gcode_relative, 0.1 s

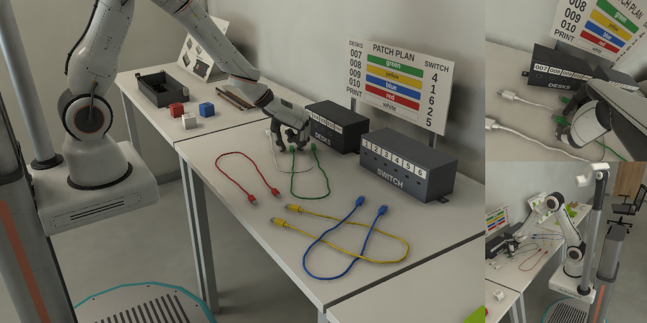R 650 -12 22, 7 12 -99, 87 -49 0, 17, tips 21 39 177, 23 94 178, 8 61 105, -14 57 94, -30 56 85. Base. Camera -31 -1128 663, 36 81 -47, 89 -44 -7

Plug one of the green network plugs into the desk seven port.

G91 G1 X0.0 Y0.0 Z0.0 A0.0 B0.0 C0.0 S0.3
M100 (thumb) 0.0 1.7 -0.3
M100 (index) 0.2 -1.6 0.1
M100 (middle) -1.1 -0.1 0.7
